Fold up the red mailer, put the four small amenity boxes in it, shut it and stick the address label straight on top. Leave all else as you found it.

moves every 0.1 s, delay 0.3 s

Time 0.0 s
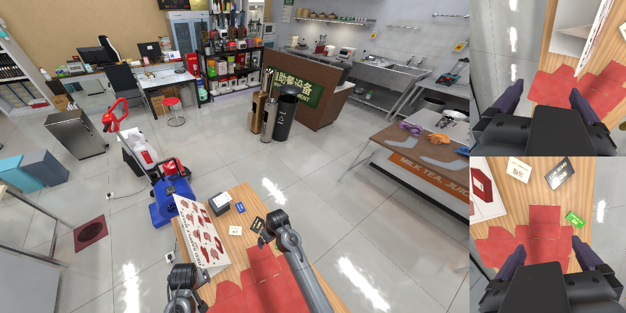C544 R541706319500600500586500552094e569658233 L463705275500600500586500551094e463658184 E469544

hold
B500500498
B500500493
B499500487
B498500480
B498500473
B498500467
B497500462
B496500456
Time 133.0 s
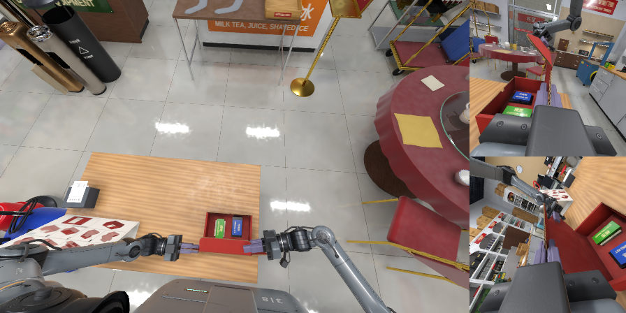C569 R510679226402515486503579561007e606633176 L463696221600500493493500400007e368615223 E506569

R500507502481499501500e499505515
R500507501482500501500e499504514
R500507500482500500500e501503514
R500508500482500500500e498504512
R500507500482499501500e497504512
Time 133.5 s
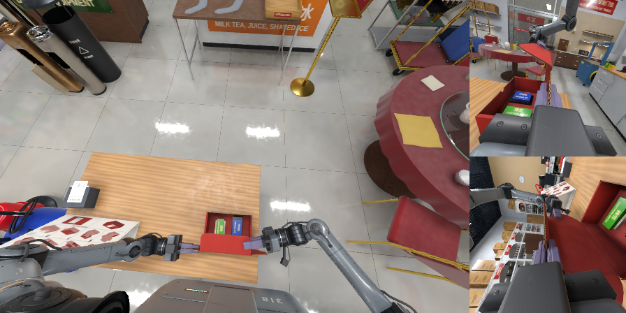C569 R510682227402507482501596529007e607635185 L463696221600500493493500400007e368615223 E506569

R500507499482499501500e499503514
R500507499482499501500e501502514
R500507498482499501500e500502513
R500507498483499501500e497503509
R500505499489499500500e496502505
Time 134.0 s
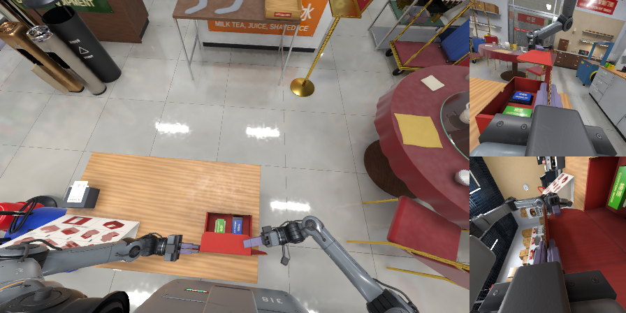C569 R510685228402498481499600495007e607636191 L463696221600500493493500400007e368615223 E506569

R500502499497499500500e499500502
R500499500507500499500
R500496500515500499500
R500495500518500499500
R500495500518500499500
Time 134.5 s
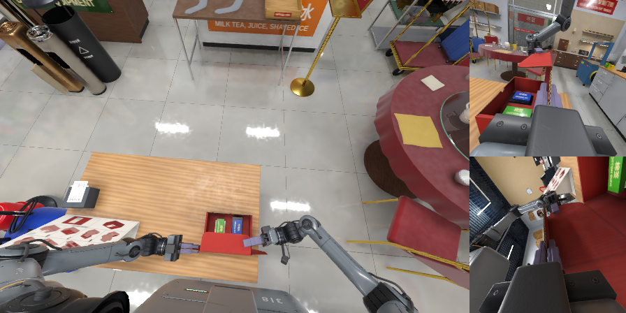C569 R510687227402494482498597476007e606637195 L463696221600500493493500400007e368615223 E506569

R500495499518500499500
R500495499518500499500
R500495498518500499500
R500495498518500499500
R500495498518499498500
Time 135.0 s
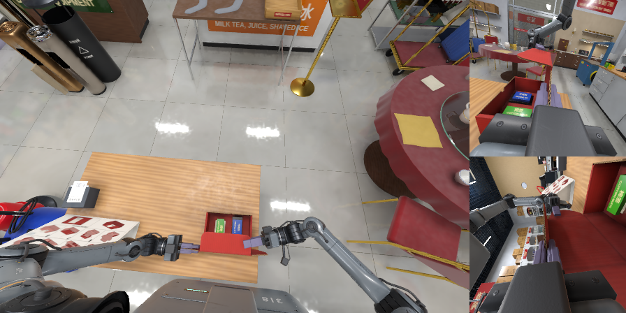C569 R510684228402503481500599511007e610634192 L463696221600500493493500400007e368615223 E506569

R500496498519499498500
R500496497519500499500
R500496497517500499531
R500497498510500499500
R500498499
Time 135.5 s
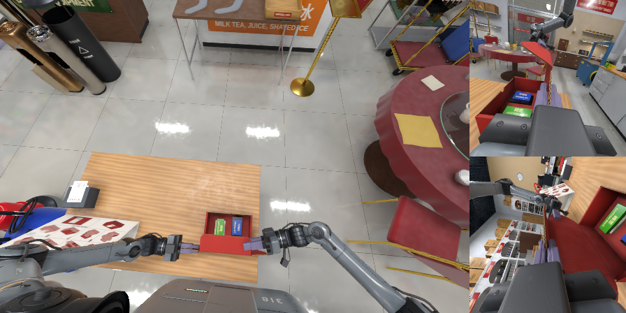C569 R510680227402511484503589545007e615629189 L463696221600500493493500400007e368615223 E506569

R500499500501499500500
hold
hold
hold
hold
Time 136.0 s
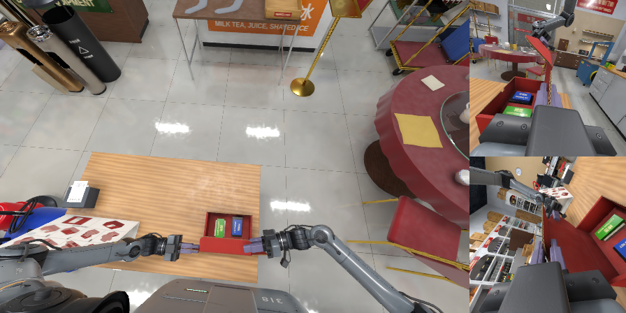C569 R510679226402515485504583555022e617627187 L463696221600500493493500400007e368615223 E506569

hold
R522500498
R544500497
R553502496502501500500
R547503495505501501505
R534506495510501503500
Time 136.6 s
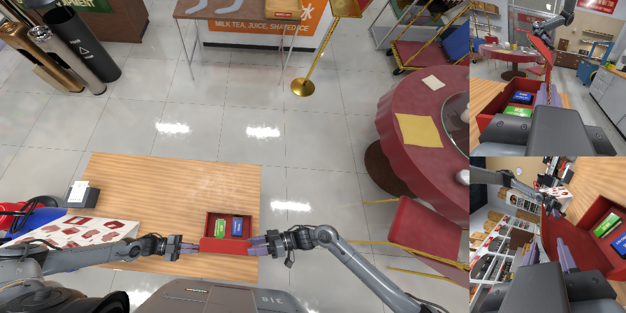C569 R517679225402515485504583556038e620625187 L463696221600500493493500400007e368615223 E506569

R523509495515502503500
R513510494517502503500
R507510495517502503500
R504511496517502503500
R503510495516502503500
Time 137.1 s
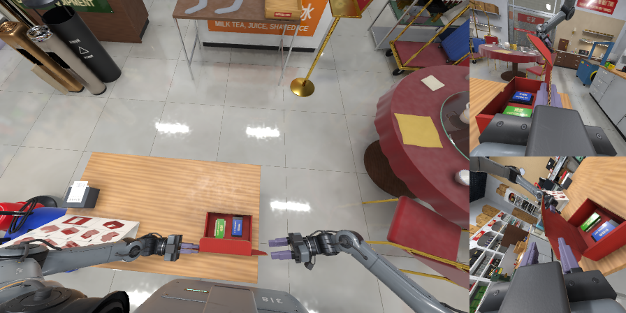C569 R537682223401514490503571570043e629613186 L463696221600500493493500400007e368615223 E506569

R502510495516503503500
R501510495517503503500
R501510496517502503500
R502510496517502503500
R502510495517502503500
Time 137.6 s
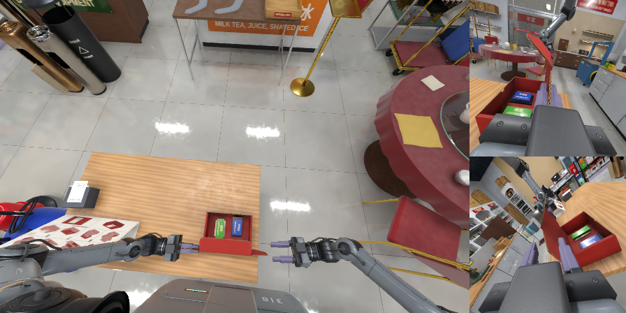C569 R539687220401510497502548587043e628613185 L463696221600500493493500400007e368615223 E506569

R500509494516502502500
R495509496517503502500
R489509497516502503500
R477506498510501502500
R467503501505501501500
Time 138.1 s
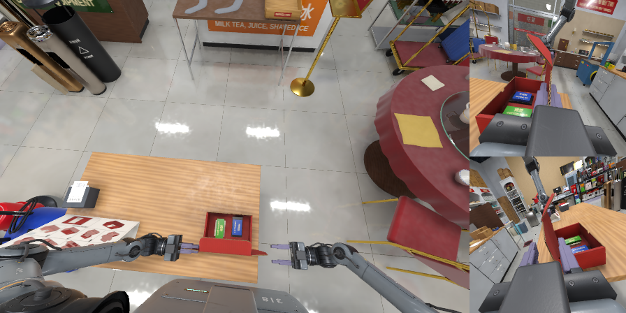C569 R539693218400504504504517598043e626616186 L463696221600500493493500400007e368615223 E506569

R463501502
R466500502
R480500502
R494500500
hold
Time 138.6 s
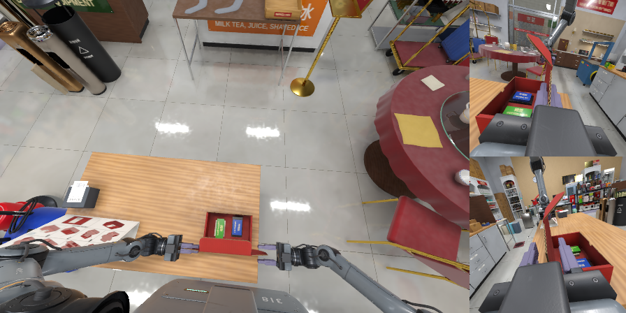C569 R526696217400499507507500600043e620624185 L463696221600500493493500400007e368615223 E506569

R501500500500500500460
R500500500500500500460
R500500500500500500460
hold
hold
R500500500500500500468
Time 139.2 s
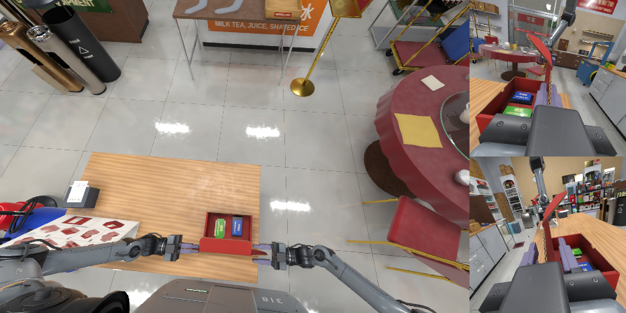C569 R520696218400500507507500600043e618626184 L463696221600500493493500400007e368615223 E506569

hold
hold
hold
hold
hold
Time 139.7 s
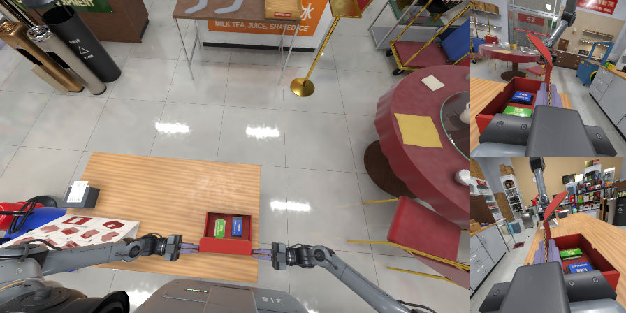C569 R520696217400500507507500600007e618626184 L463696221600500493493500400007e368615223 E506569

hold
R499500501500492500500 L500500500500508500500
R499500501500484500500 L501500501500515500500
R500500504500481500500 L501500504500519500500
R499500502500481500500 L501500502501520500500
R499500501500480500500 L501500501501520500500
R499500501500480500500 L502500501500520500500
R499500501500480500500 L502500502500520500500
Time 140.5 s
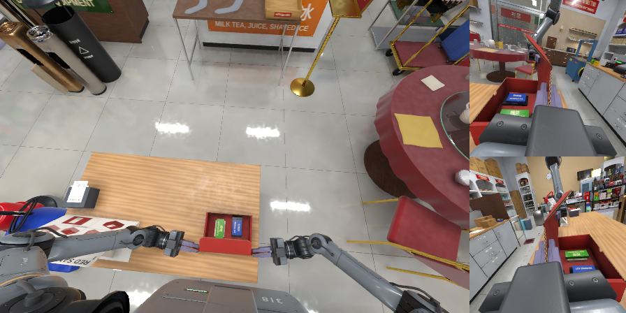C569 R520696218401499488488501599007e617628195 L463696222597500475475500403007e370615233 E506569

R498500501501480500500 L502500501501520500500
R498500501501480500500e481499551 L502500501501520500500
R498500501500481500500e480495553 L502500501500519500500
R499500501500483500500e478494546 L502500501500517500500
R499500500500488499500 L502500500501513500500
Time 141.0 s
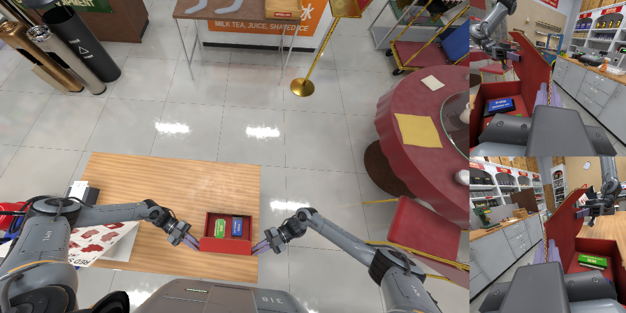C569 R520696219412499453453500588007e610632220 L463696222581499442442500419007e380616253 E506569

R499500499500500499500e502496503 L501500499500500500500
R500501498500512500500 L501500498500488500500
R500501496500517500500 L500500495500482500500
R500500497500518500500 L500500497500481500500
R500500499500519500500 L500500499500481500500
